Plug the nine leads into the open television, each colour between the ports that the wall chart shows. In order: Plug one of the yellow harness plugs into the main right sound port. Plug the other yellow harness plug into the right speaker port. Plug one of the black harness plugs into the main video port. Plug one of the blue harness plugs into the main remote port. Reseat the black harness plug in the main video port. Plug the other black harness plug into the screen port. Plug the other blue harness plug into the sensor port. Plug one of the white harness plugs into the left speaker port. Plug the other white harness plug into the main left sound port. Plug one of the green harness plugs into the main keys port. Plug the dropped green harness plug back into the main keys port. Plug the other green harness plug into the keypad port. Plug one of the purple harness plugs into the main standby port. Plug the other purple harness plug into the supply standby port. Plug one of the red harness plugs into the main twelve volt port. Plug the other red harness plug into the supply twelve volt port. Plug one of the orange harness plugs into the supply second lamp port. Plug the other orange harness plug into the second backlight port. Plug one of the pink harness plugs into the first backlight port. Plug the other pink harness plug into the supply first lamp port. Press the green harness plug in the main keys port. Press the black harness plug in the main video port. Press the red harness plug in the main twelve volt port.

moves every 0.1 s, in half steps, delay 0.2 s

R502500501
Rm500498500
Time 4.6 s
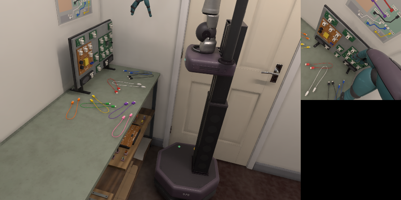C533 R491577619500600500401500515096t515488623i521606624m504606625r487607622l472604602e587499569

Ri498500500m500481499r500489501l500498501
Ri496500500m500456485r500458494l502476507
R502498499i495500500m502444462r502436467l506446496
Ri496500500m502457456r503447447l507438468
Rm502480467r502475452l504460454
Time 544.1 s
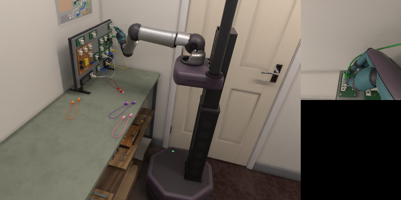C533 R442620688433432531520524595000t512534625i517554626m506545564r490542557l478541552e486595579

Rt503511497i501490496m500499501r500500501
Rt504516496i502485495
Rt504517495i503484494m500500499r499501499l500500499
Rm500501498r499501498l500501498
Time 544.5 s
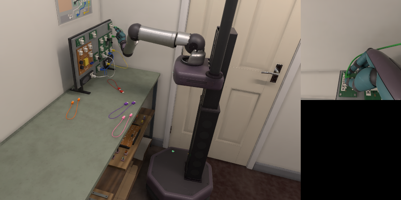C533 R442620688433432531520524595000t512534625i516553626m506544566r490542559l478541553e486595579

Rm500500497
Rm500501498r500500498
hold
hold
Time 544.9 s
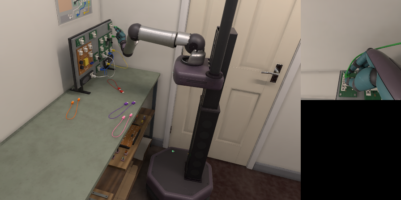C533 R442620688433432531520524595000t512535625i519553626m506544564r490543557l478542552e486595579

R503498497492494502500
R503498497484488503500
R505498496478482504500
R505498496478482504500
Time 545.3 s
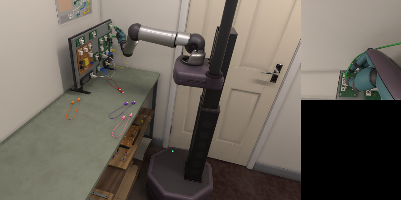C533 R442621688433433531518526595000t512535625i519553626m506545563r490543556l478542551e486594579

R503498497484486503500
hold
R501498498t504518494i500483493m500500499r500501499
Rt505520493i501480491
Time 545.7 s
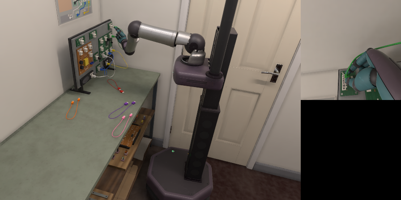C533 R442621687432435532509536593000t512535625i519553626m506545563r490543556l478542551e486590578

Rt505523492i501477490
Rt506525490i503475488
Rt507528489i505472487
Rt508531487i505470485
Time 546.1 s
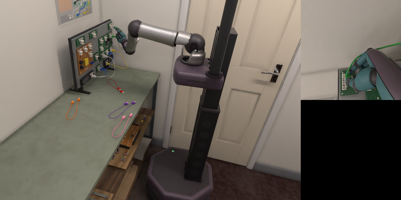C533 R442621687431435532508537593000t511535625i517553626m506545562r490543556l478542551e486590577

R503498497i505471485
hold
Rt511530488
hold
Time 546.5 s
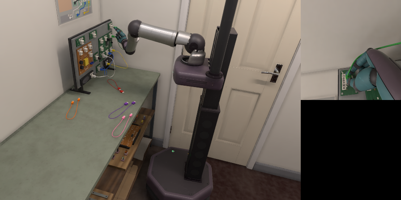C533 R442621687431435532508537593000t506536624i517550625m506545562r490543556l478542551e486590577

hold
hold
Rt514525491i504479489
Rt514521494i503483492
